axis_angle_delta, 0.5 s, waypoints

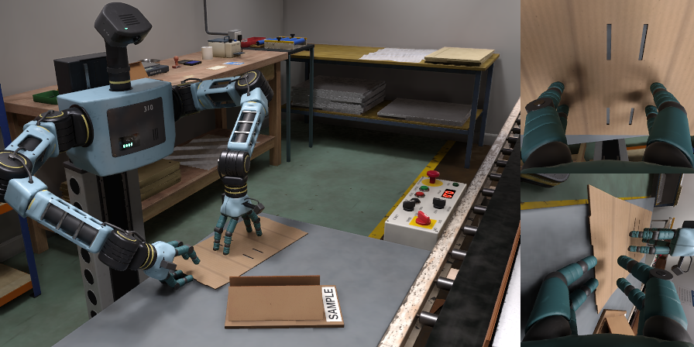R 497 -176 29, -1 82 -57, -1 57 82, 26, tips 19 -21 131, 19 22 131, -19 22 131, -19 -21 131. L 477 28 15, 0 0 -100, 0 -100 0, 112, tips 19 66 131, 19 -66 131, -19 -66 131, -19 66 131. Base. Camera 1393 -911 708, -62 70 -36, 75 66 -2

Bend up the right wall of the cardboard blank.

right position: 0.0 0.8 2.0; rotation: 0.64 0.53 0.56 0.3; gripper: 2.7; thumb: 0.0 0.0 0.0; index: 0.0 0.1 0.0; middle: 0.0 0.1 0.0; ring: 0.0 0.0 0.1
left position: 0.0 -0.2 -0.9; rotation: -0.60 0.71 -0.38 0.2; gripper: 10.1; thumb: 0.0 -0.1 0.1; index: 0.0 0.4 0.2; middle: 0.0 0.8 0.3; ring: 0.0 -0.1 0.1
base: 0.0 0.0 0.0
